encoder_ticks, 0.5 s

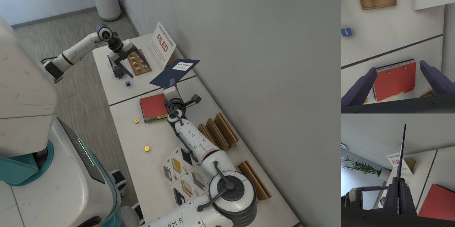R joints 101 19 -119 99 -9 -23 4, 576 130 288, 57 76 -32, 12 -45 -88, 4. L joints 40 58 -24 86 -102 84 -99, 550 394 186, 35 -30 -89, 86 -27 43, 102. Torso joints 389. Base. Camera 233 -268 887, 33 40 -86, 76 -65 -1
3199,2260,694,3176,1947,1791,2090,4,2503,2710,1780,3028,883,3003,919,102,389,0,0,2048

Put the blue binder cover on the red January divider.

2958,2096,722,3179,1874,1374,2141,0,2502,2711,1780,3028,884,3003,919,102,388,0,0,2048
